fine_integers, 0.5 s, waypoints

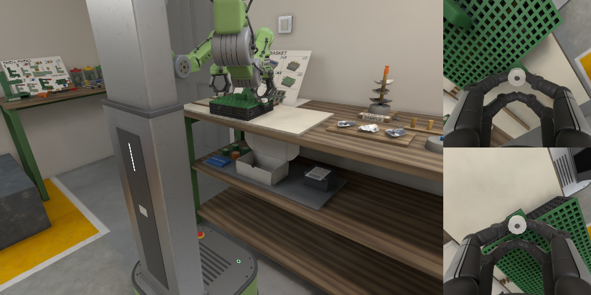R 485 -8 888, 0 0 -100, -87 49 0, 22, tips 18 -18 146, 18 20 146, -18 5 141, -18 -5 141. L 479 254 890, 0 1 -100, -75 66 1, 21, tips 18 18 145, 18 -19 146, -18 -5 141, -18 5 141. Base. Camera -502 -716 1180, 65 65 -40, 69 -72 -6
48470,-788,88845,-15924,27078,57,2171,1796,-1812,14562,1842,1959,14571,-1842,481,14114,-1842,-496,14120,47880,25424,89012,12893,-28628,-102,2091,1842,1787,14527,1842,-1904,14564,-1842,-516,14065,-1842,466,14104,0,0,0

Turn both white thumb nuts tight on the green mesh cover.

49330,-2445,88853,727,31434,44,696,1833,1098,13086,1842,-2075,12274,-1842,-2021,12529,-1842,1968,12620,48410,23649,89119,-4133,-31118,-2,595,1797,-1004,13131,1842,2052,12371,-1842,1784,12652,-1842,-1901,12649,-8,-1,0
